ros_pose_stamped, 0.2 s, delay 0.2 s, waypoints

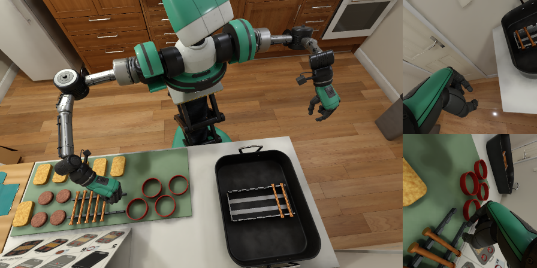R 444 -518 71, 40 -28 -87, 27 95 -18, 6, tips 15 31 125, 15 62 125, 6 43 74, -10 40 66, -21 40 59. L 466 350 202, 0 0 -100, -98 -18 0, 10, tips 15 -29 124, 15 -64 125, 7 -44 74, -10 -40 66, -21 -39 59. Base. Camera 731 -235 846, -48 17 -86, 37 93 -2
right_pose: {position: {x: 0.4439, y: -0.5178, z: 0.0712}, orientation: {x: 0.114, y: 0.960, z: -0.119, w: 0.224}}
right_gripper: {position: 0.0063}
right_thumb: {thumb_x: 0.0145, thumb_y: 0.0313, thumb_z: 0.1249}
right_index: {index_x: 0.0154, index_y: 0.0619, index_z: 0.1251}
right_middle: {middle_x: 0.0065, middle_y: 0.0433, middle_z: 0.0739}
right_ring: {ring_x: -0.0097, ring_y: 0.0401, ring_z: 0.0661}
right_little: {little_x: -0.0212, little_y: 0.0396, little_z: 0.0591}
left_pose: {position: {x: 0.4665, y: 0.3498, z: 0.2023}, orientation: {x: -0.767, y: 0.642, z: 0.000, w: 0.001}}
left_gripper: {position: 0.0102}
left_thumb: {thumb_x: 0.0149, thumb_y: -0.0287, thumb_z: 0.1238}
left_index: {index_x: 0.0151, index_y: -0.0643, index_z: 0.1251}
left_middle: {middle_x: 0.0065, middle_y: -0.0435, middle_z: 0.0738}
left_ring: {ring_x: -0.0100, ring_y: -0.0402, ring_z: 0.0657}
left_little: {little_x: -0.0213, little_y: -0.0390, little_z: 0.0594}
base: {forward: 0.0000, left: 0.0000, turn_left: 0.000}

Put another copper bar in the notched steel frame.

right_pose: {position: {x: 0.4254, y: -0.5643, z: 0.0652}, orientation: {x: 0.111, y: 0.960, z: -0.131, w: 0.220}}
right_gripper: {position: 0.0062}
right_thumb: {thumb_x: 0.0146, thumb_y: 0.0309, thumb_z: 0.1249}
right_index: {index_x: 0.0150, index_y: 0.0618, index_z: 0.1260}
right_middle: {middle_x: 0.0057, middle_y: 0.0434, middle_z: 0.0738}
right_little: {little_x: -0.0210, little_y: 0.0396, little_z: 0.0591}
left_pose: {position: {x: 0.4656, y: 0.3493, z: 0.2019}, orientation: {x: -0.767, y: 0.642, z: 0.000, w: 0.001}}
left_thumb: {thumb_x: 0.0148, thumb_y: -0.0286, thumb_z: 0.1238}
left_index: {index_x: 0.0155, index_y: -0.0635, index_z: 0.1251}
left_middle: {middle_x: 0.0064, middle_y: -0.0432, middle_z: 0.0734}
left_ring: {ring_x: -0.0101, ring_y: -0.0404, ring_z: 0.0657}
left_little: {little_x: -0.0210, little_y: -0.0390, little_z: 0.0593}
base: {forward: 0.0001, left: 0.0000, turn_left: 0.000}
